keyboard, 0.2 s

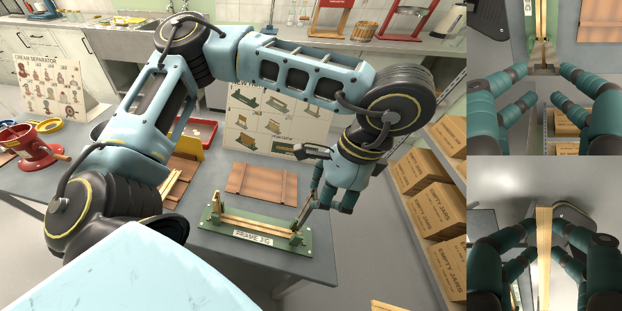R 416 372 -32, 0 100 0, -25 0 -97, 12, tips 19 -14 131, 19 14 131, -19 14 131, -19 -14 131. L 190 331 194, 0 100 1, 25 -1 97, 30, tips 19 22 131, 19 -24 131, -19 -15 129, -19 15 129. Base. Head 45 47. Camera 576, 0 73 68, 100 0 0

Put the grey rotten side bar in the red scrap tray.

R> x12 L> a34 r8 w40 i2 e2 j2 x15
